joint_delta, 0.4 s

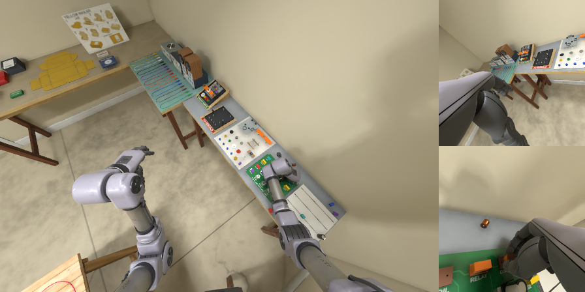R joints 8 7 64 -32 -82 107, 405 -441 50, -2 -3 -100, -19 -98 3, 10, tips 15 35 124, 22 60 125, 5 59 125, -12 43 55, -28 40 50. L joints 8 -1 139 2 -106 -9, 427 265 373, 7 6 -100, -99 15 -6, 96, tips 15 12 123, 26 -105 124, 5 -106 125, -16 -106 122, -40 -102 103. Torso joints 738. Base. Head -6 64. Camera 221 -6 930, 43 -4 -90, -10 -100 0

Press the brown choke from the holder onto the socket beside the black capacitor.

R505494480481503528490t505536481i499480492m500483490r500499502l500499501 L500501500501500501500t500500500l500500500 B500500500
